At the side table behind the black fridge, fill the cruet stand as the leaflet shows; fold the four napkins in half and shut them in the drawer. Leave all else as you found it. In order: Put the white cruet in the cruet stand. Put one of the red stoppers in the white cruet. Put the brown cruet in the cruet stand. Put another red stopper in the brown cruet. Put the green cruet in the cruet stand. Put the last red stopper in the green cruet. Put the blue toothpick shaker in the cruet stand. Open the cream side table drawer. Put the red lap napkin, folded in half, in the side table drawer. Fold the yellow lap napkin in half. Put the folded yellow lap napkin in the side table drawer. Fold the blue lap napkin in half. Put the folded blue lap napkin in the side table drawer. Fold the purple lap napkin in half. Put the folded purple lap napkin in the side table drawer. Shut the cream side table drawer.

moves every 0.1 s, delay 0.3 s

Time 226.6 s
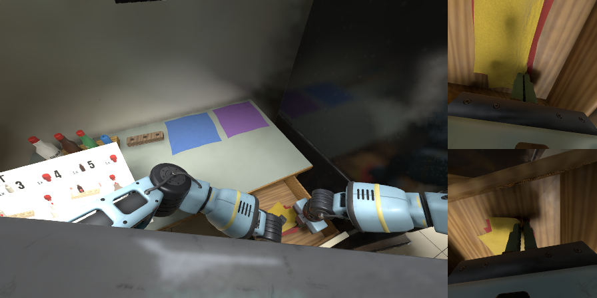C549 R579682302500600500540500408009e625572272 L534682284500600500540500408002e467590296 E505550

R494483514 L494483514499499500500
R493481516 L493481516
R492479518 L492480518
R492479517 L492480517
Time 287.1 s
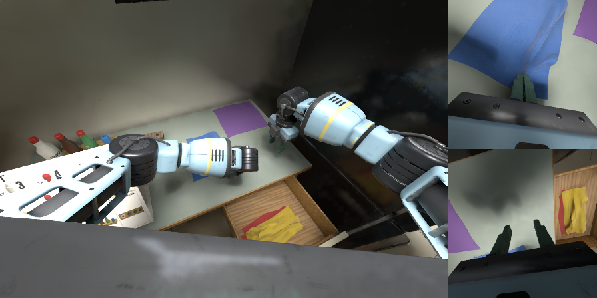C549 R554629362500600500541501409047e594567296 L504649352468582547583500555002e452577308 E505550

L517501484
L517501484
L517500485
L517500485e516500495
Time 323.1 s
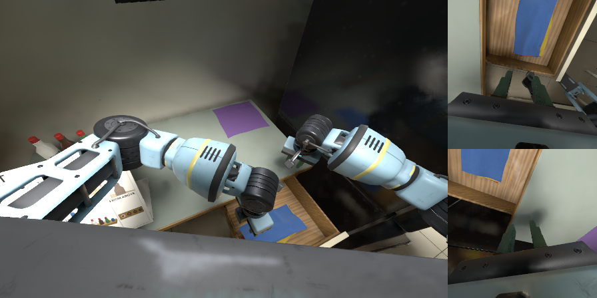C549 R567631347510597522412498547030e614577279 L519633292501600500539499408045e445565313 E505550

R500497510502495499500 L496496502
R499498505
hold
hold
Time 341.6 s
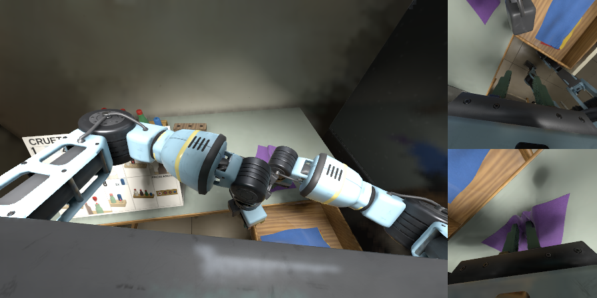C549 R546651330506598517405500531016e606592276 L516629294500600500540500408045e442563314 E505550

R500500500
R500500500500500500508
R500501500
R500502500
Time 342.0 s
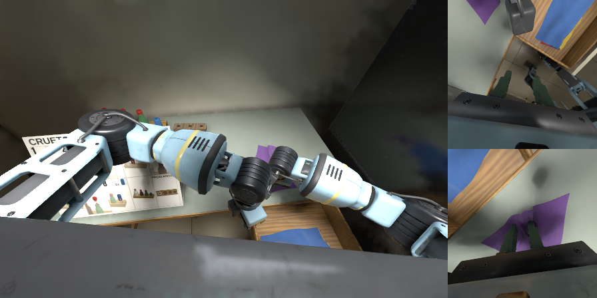C549 R546651330506598516405500531023e606592276 L516629294500600500540499408045e442563314 E505550

R501503500
R501503500500500500508
hold
hold
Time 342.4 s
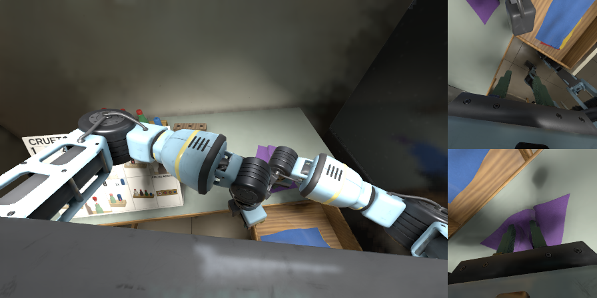C549 R546651330506598517405500531030e606592276 L516629294500600500540500408045e442563314 E505550

R500502500
R500502500499500500508
hold
hold
R500502500
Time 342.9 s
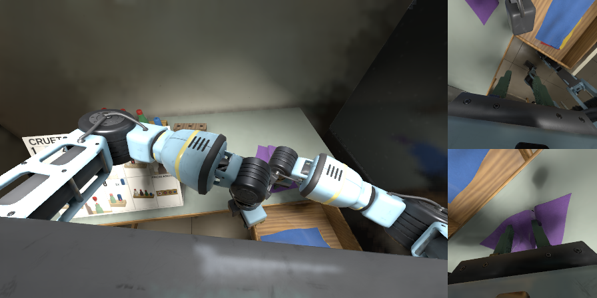C549 R546651330506599516405500531046e606592276 L516629294500600500540499408045e442563314 E505550

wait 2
R500497500
R500491500
R500482501
R500476502500501500500
R502475505500505501500
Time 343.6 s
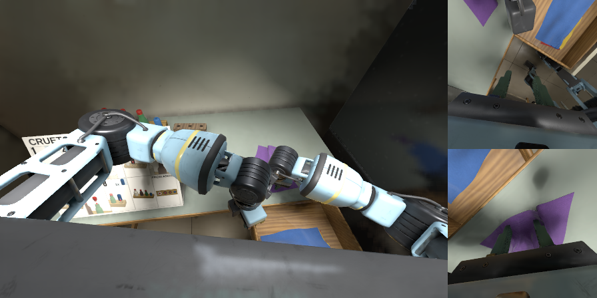C549 R546650330505599516405500531046e606591276 L516629294500600500540499408045e442563314 E505550

R504479509499510502500
R506484513498513502500
R507488515497514502500
R507490515497515502500
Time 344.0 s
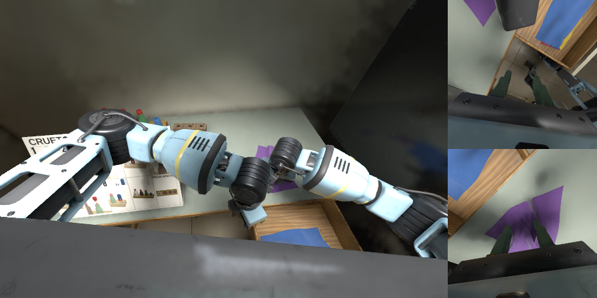C549 R547640331505599515407499536046e607588278 L516629294500600500540500408045e442563314 E505550

R507489516497515502500
R506489516498515502500
R507489516498515502500
R507490515497515503500
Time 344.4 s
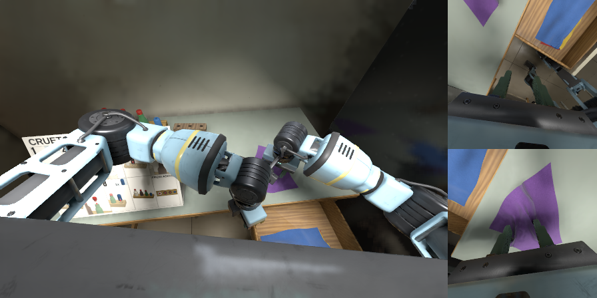C549 R550635338505599510417499555046e604586281 L516629294500600500540499408045e442563314 E505550

R507489516498515503500
R507490515498515502500
R506489515498515502500
R505490514498513502500
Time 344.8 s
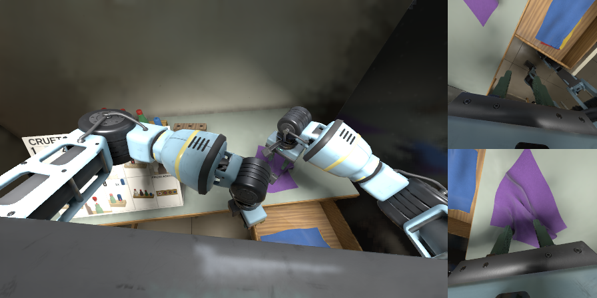C549 R553630345503600505432498573046e602584285 L516629294500600500540499408045e442563314 E505550

R505493511498511501500
R504495508499508501500
R502496506499505501500
hold
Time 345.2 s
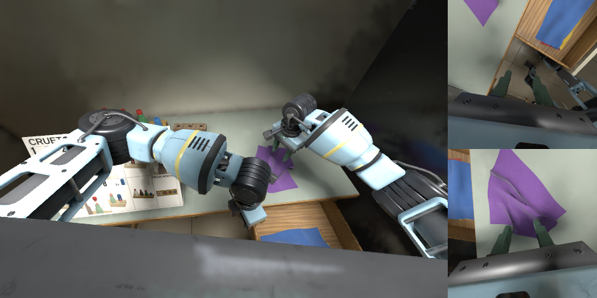C549 R556626351501600501449499586046e598581288 L516629294500600500540499408045e442563314 E505550

hold
hold
hold
R498500501 B500500498
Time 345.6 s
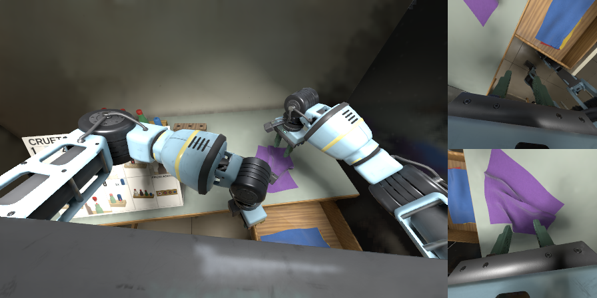C549 R556624353500600500454500589046e598580289 L516629294500600500540499408045e442563314 E505550

R495500502500499500500 B500500494
R491500504500498500500 B500500491
R489500505500498500500 B500500489
R488500505500497500500 B500500487
R486500505500497500500 B500500485
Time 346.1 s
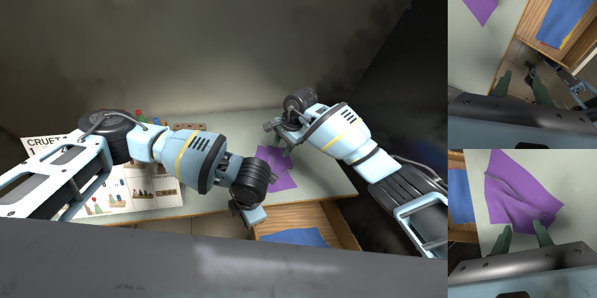C549 R555624354500600500453500588046e596580290 L516629294500600500540499408045e442563314 E505550

R483500506500497500500 B500500483
R481500507501496500500 B500500481
R480500507501495500500 B500500479
R479500506500496500500 B500500478
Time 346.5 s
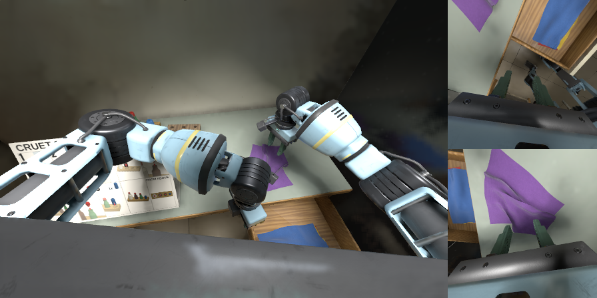C549 R549624356500600500450500586046e591579292 L516629294500600500540499408045e442563314 E505550

R478500506500496500500 B500500477
R478500506500495500500 B500500477
R478500506500495500500 B500500477
R478500505500496500500 B500500478
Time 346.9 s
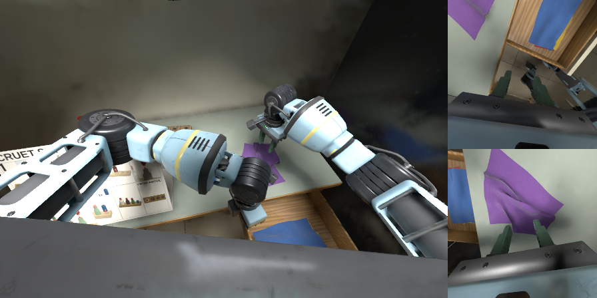C549 R540624359500600500444500583046e583577295 L516629294500600500540499408045e443563314 E505550

R479500505500496500500 B500500479
R480500505500496500500 B500500480
R481500504500496500500 B500500480
R483500502500496500500 B500500482
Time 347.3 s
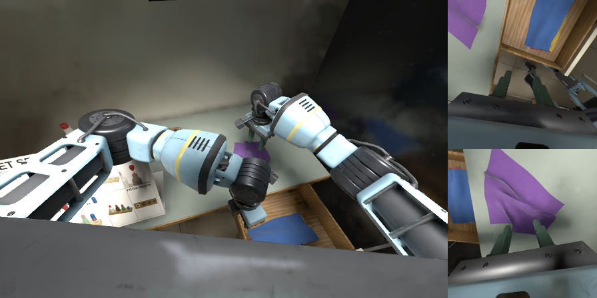C549 R530625361500600500438500579046e574575298 L516629294500600500540499408045e442563314 E505550

R485500502501497500500 B500500484
R487500502501497500500 B500500487
R489500502500498500500 B500500489
R491500501500499500500 B500500492
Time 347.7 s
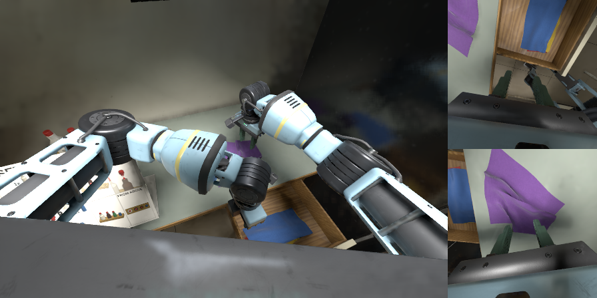C549 R522625363500600500434500575046e567573300 L516629294500600500540499408045e442563314 E505550

R494500500500499500500 B500500494
hold
hold
L500500501
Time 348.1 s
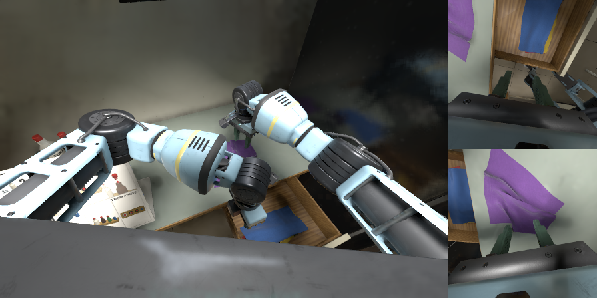C549 R518625363500600500432500573046e563572300 L516629294500600500540499408045e442563314 E505550

R501502500500502500500 L498500504500501500500
R503504499500503500504 L496501509500502500500
R506506499500506500500 L493501516500504500500
R509508498500509500503 L490501523500506500500
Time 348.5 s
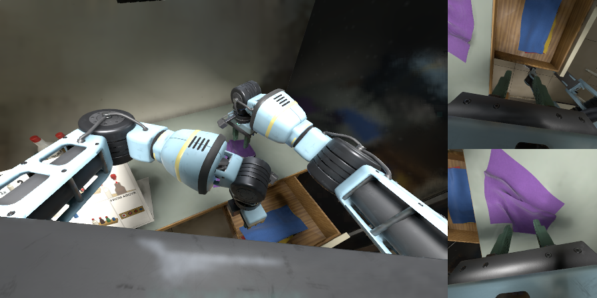C549 R518625363500600500432500574046e563572300 L515629295500600500539499408045e441563314 E505550

R510511498500511500500 L487502529500507500500
R512512498500512500504 L485503534500508500500
R513513497500513500500 L485502536500509500500
R513513497500514500504 L485502536501509500500
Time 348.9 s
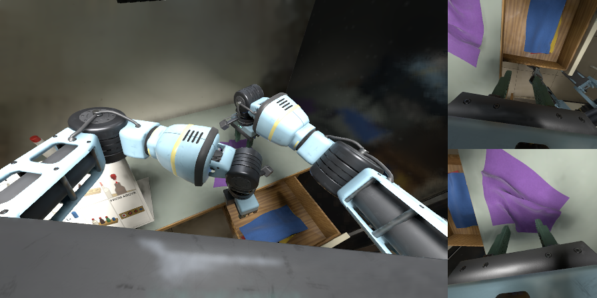C549 R521628362500600500442500581053e566575299 L511630304500600499531499405045e435562314 E505550

R513514497500514500500 L484503536501509500500e487493500
R512513497500513500503 L484503535500509500500
R512513497500513500500 L485502536500509500500
R511515497500513500500 L485502536500509500500
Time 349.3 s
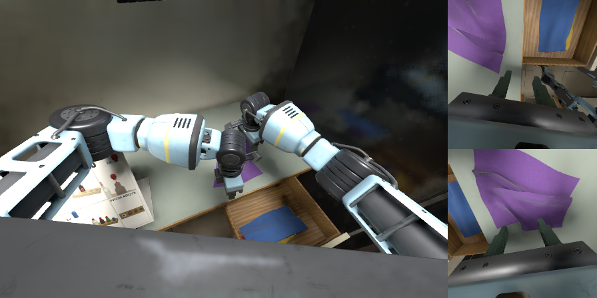C549 R527634361500600500460500592061e570579297 L504631320500600500518500402045e429560314 E505550

R509518498500510500500 L485502536501509499500
R508522498500507500500 L485503535501508499500
R505522499500504500500 L486503531501507500500
R502521499500501500503 L489502526500507500500
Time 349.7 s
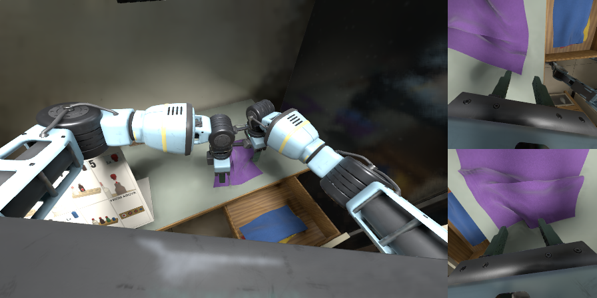C549 R531641360500600500477500597064e573583295 L497632336500600500504500400045e425559313 E505550

R500516500 L492501518500505500500e502496501
R500510500 L495501511501503500500e502496501
R499504500 L498500506e501499500
hold
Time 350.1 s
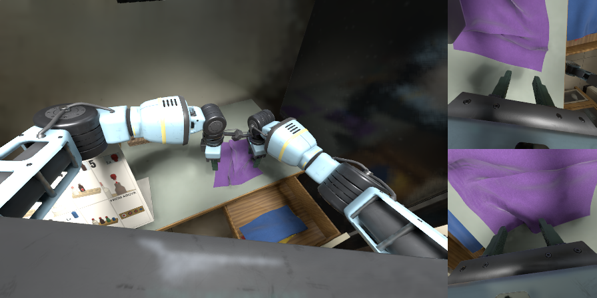C549 R533650360500600500481500598067e572586294 L492633347500600499495499400045e425559313 E505550

L500500500
hold
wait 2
R500501500
R500502500
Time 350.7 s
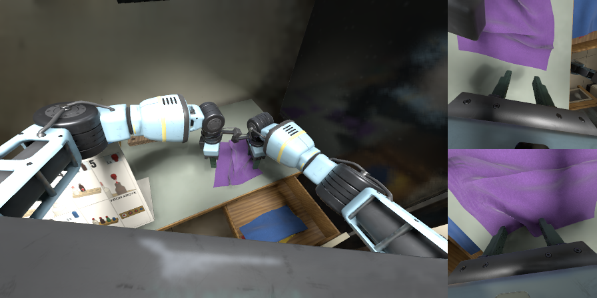C549 R533651360500600500480500598067e571586294 L491633348500600500493500400045e425559314 E505550

R500504500
R500504500
R500503500
R500504500500500500497
hold
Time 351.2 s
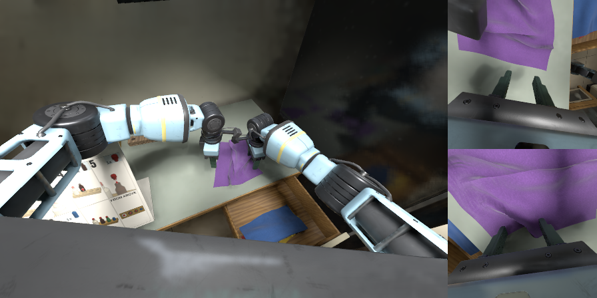C549 R533652360500600500480500598067e571586294 L491633348500600500493500400045e425559314 E505550

hold
R500503500
hold
hold
hold
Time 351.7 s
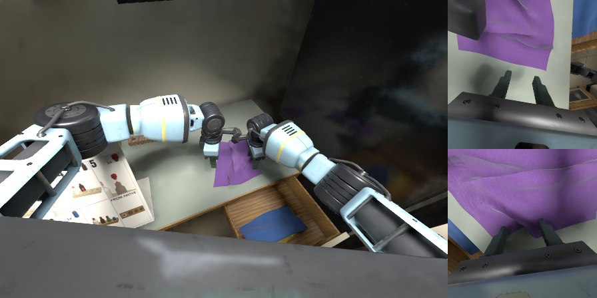C549 R533652360501600500480500598065e570586294 L491633348500600500493500400045e425559314 E505550

R500503500500500501507
R501503499
R501503497500501500511
R501503496
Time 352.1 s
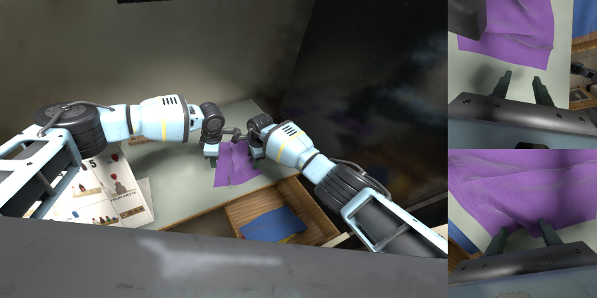C549 R533652360500600500480501598065e570586294 L491633348500600500493500400045e425559314 E505550

R501504496500500500506
R501504496
R501504495500500500506
R502504495
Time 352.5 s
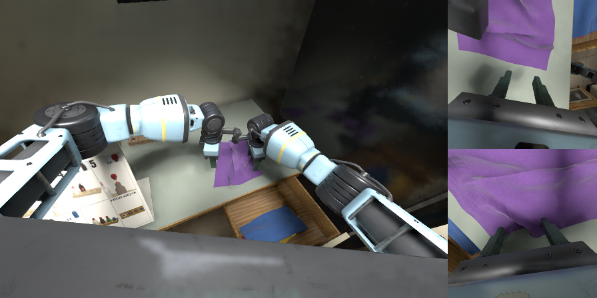C549 R533652359500600500481500598081e571586293 L491633348500600500493500400045e425559314 E505550

R502504495500500500505
R502504495
R502504495500500500506
R502504496
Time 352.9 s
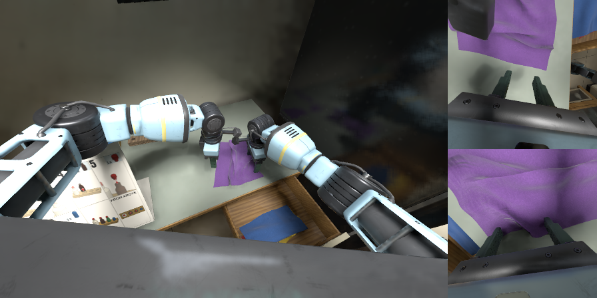C549 R533652358500600500480500598091e573587293 L491633348500600500493500400045e425559314 E505550

R502504496500500500506
R502504495
R501504495500500500506
R501504495
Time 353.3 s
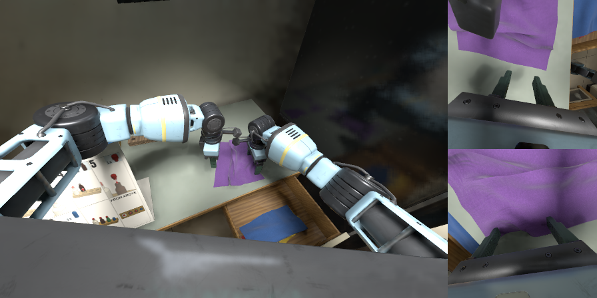C549 R533652357500600500480500598103e574588292 L491633348500600500493500400045e425559314 E505550

hold
hold
hold
hold
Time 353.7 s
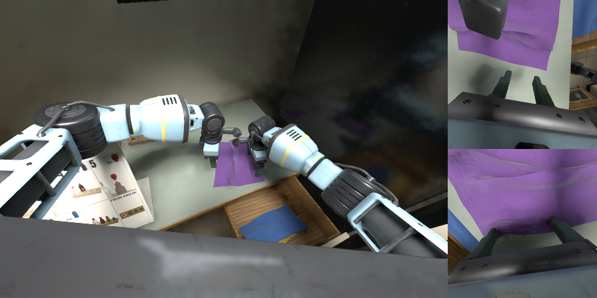C549 R533652356500600500480500598108e575589292 L491633348500600500493500400045e425559314 E505550

R501503498 L501501501
R501501498 L502502503
R501499498 L503505505
R501495499 L504506507
R501491501501501500500 L505508508
R500490502501501500479 L505510510500501501500
R500492505 L505511510
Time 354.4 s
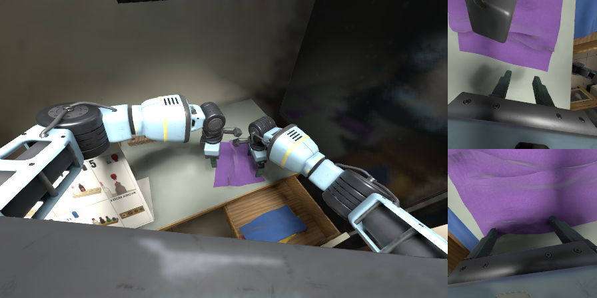C549 R533651355500600499480501598109e576589291 L492634350500600500494500400045e427560314 E505550

R500494508500500500466 L506511510
R500496510 L505511510
R500499510500500500472 L505511510
R500501511 L505511510500501500500
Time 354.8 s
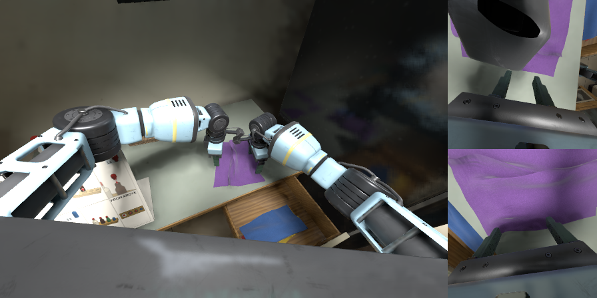C549 R534648357500600500481500598081e576587293 L494639354499600500493500400045e433563314 E505550

R500503510 L505512509
R500506507 L504513506
R500509503 L502515503
R500509501 L500513501
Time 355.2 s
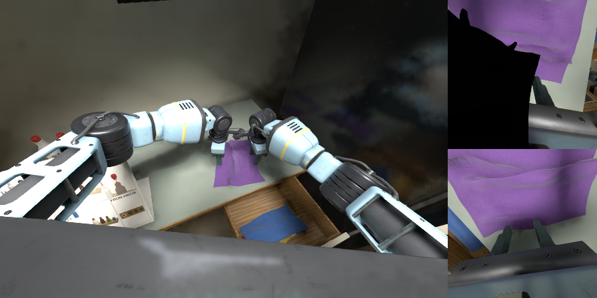C549 R533647362500600500481500598046e571584295 L496643359499600500492500400045e440566313 E505550

R500509500 L500511500
R500507500 L500508500
R500504500 L500506500
R500501500
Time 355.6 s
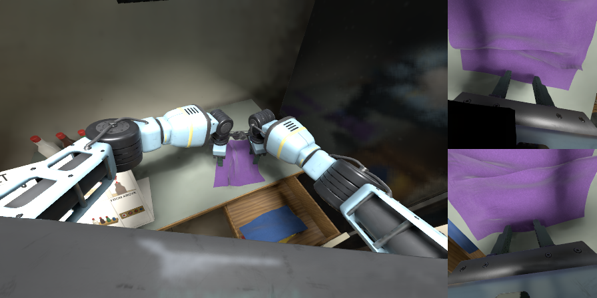C549 R534651363500600500481500598046e569584295 L497649360499600500492500400045e443569312 E505550

hold
hold
hold
hold
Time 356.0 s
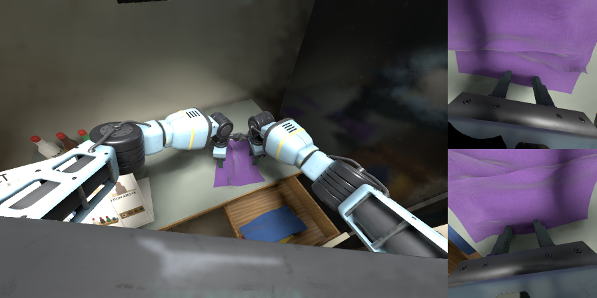C549 R534652363500600500481500598046e568584295 L497651360499600500492500400045e443570312 E505550

R500502500 L500502500
R500503500 L500503500
L500504500
L500504500
R500504500 L500505500
hold
L500504500
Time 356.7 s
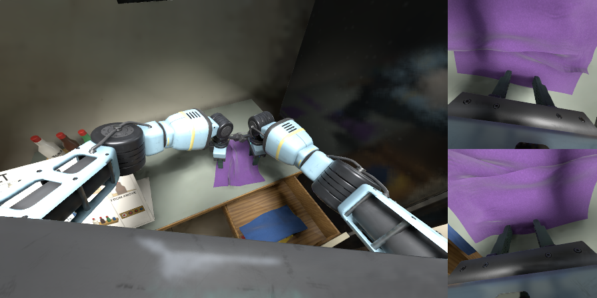C549 R534652363500600500481500598046e568584295 L497652360499600500492500400045e444571312 E505550

hold
hold
R500504500500500500496 L500504500499500499497
R500503500 L500503500
L500503500499500500497
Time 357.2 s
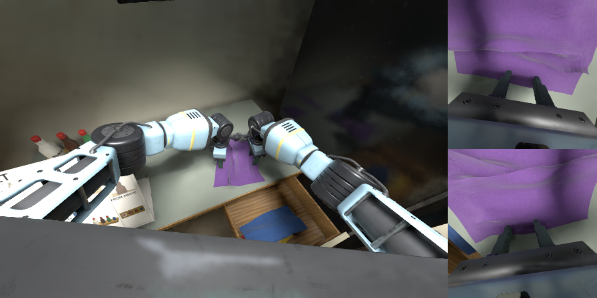C549 R534652363500600500481500598045e568584295 L497652360499600500492500400045e444571312 E505550

hold
R500503501501500500495 L500503499499500500497
hold
hold
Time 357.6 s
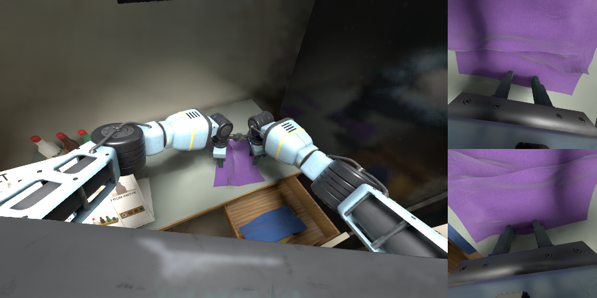C549 R534652363500600500481500598042e568584295 L497652360500600500492500400039e444571312 E505550

hold
R500503501500500500495 L500504499499500500496
hold
L500504498499500500497
R500504501
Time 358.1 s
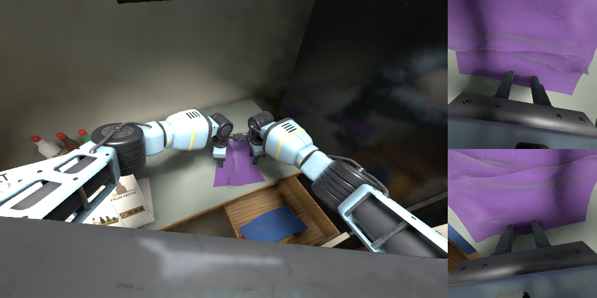C549 R534652363500600500481500598033e568584295 L497652361500600500492500400033e444571312 E505550

R500504501501500500495 L500504498499500500497
hold
hold
R500503501
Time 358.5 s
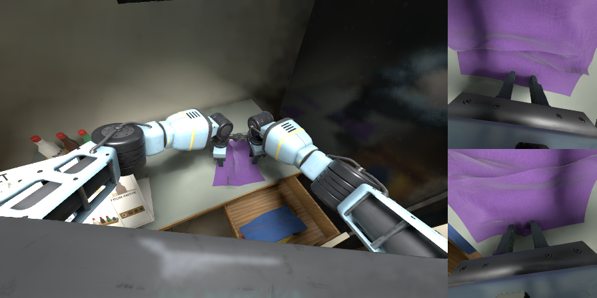C549 R534652363501600500481500598028e568584295 L497652361500600500492500400028e444571312 E505550

R500503501500500501495 L500505498499500500495
hold
L500504498
hold
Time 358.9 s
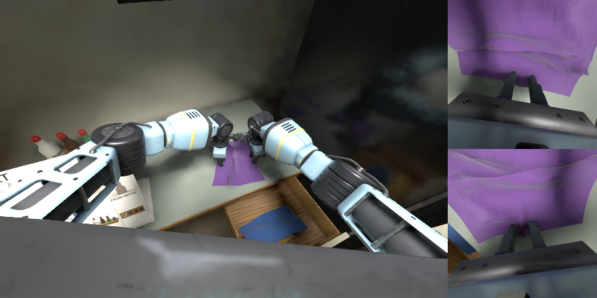C549 R534652363500600500480500598024e568584295 L497652361500600500492500400023e444571312 E505550

R500504501501501500495 L500504498499501500495
hold
R501503501500500500500
hold
R500504501500500500495 L500504499499500500495
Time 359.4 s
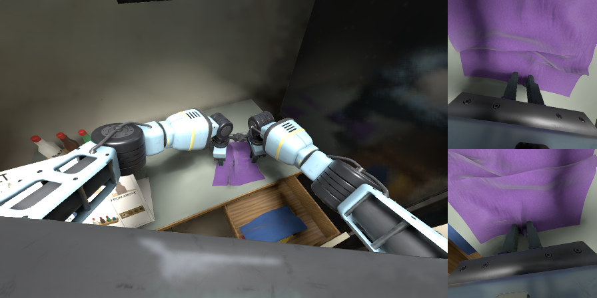C549 R533652363500600500481500598019e568584295 L497652360500600500492500400019e444571312 E505550

hold
hold
hold
R501503500501500500495 L500505499499500500495
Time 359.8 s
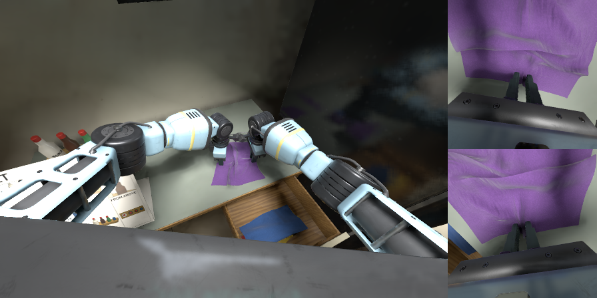C549 R533652363500600500481500598014e568584296 L497652361500600500492500400014e444571312 E505550

hold
R501504501 L499504498
hold
R501504501500500500497 L499504499500500501497
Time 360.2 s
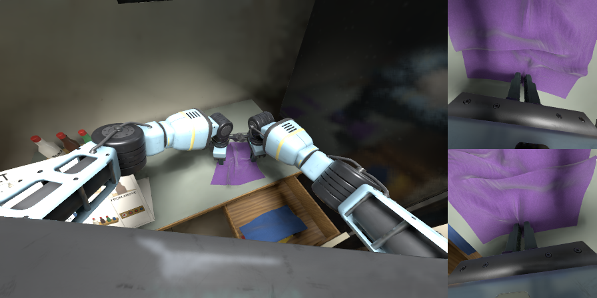C549 R534652363500600501481499598009e569584295 L497652361500600500492500400010e444571312 E505550

hold
R500503500500500500505 L500504499499500500504
hold
R501504500500501499495 L500505499499500500495
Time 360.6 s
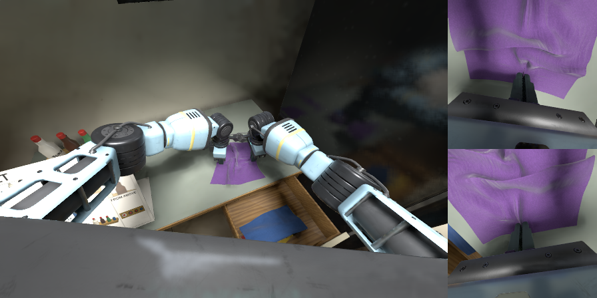C549 R534652363500600500480500598003e568584295 L497652360499600500492500400003e444571312 E505550

hold
R500504500500500500500 L500504499
hold
hold
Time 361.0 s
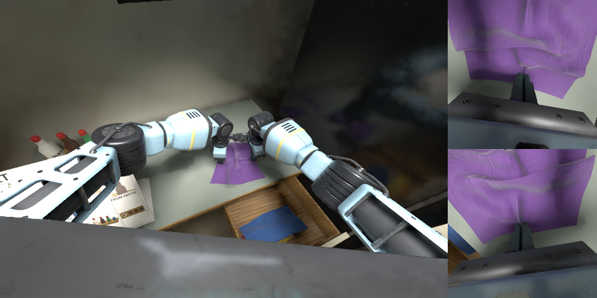C549 R534652363501600501481500598002e568584295 L497652361500600500492500400002e444571312 E505550

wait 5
R501502500 L498503498500499500500
R502500500 L495502496500497500500
R504496500 L491499494499494500500
R505491499 L488496493499492500500
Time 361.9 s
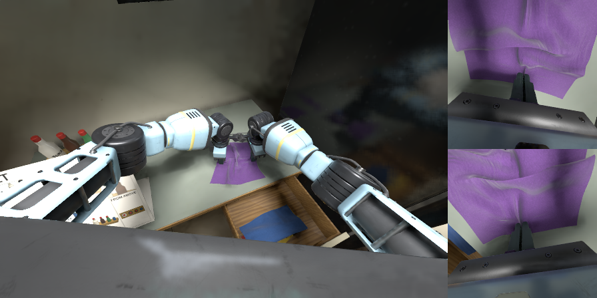C549 R534652363500600500481500598002e568584295 L497652360500600500493500400002e443571312 E505550

R504486499499499500500 L486493491500489500500
R504485499499498500500 L485491490500488500500
R502484499500497500500 L487489490500489500500
R502484498500497500500 L492486490499490500500
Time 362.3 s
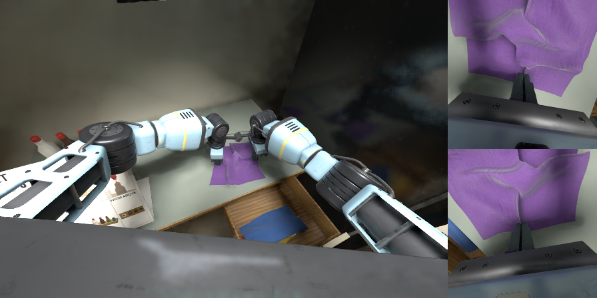C549 R535648362500600500480500598002e572583295 L492650357500600500505500400002e435570312 E505550

R502484498499497500500 L497483489499492500500
R501484498499496500500 L500482489499494500500
R501484499500496500500 L501482491500495501500
R502485498500496500500 L502482491500496501500
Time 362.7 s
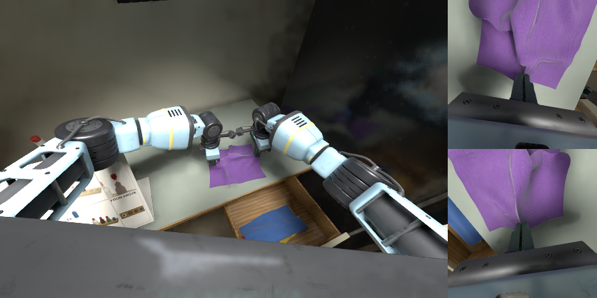C549 R536641362500600500476500597002e575582296 L489644353500600500519500402002e427566312 E505550

R501484498500496501500 L502482491499496500500e494488502
R501484498500496500500 L501481491499495500500
R501484499500497500500 L501482491500495500500
R501484499499497500500 L502481490500495500500
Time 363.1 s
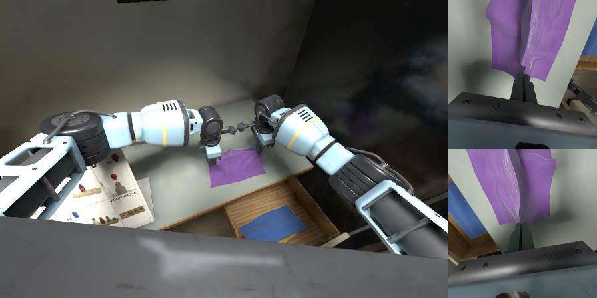C549 R537633361500600500470500595002e578580296 L489635349500600500526500404002e424562313 E505550

R501484499499496500500 L502482490499495500500
R501484498500496500500 L502482491499495500500
R501486498500497500500 L501484492500496500500
R501489499500497500500 L501487494500497500500
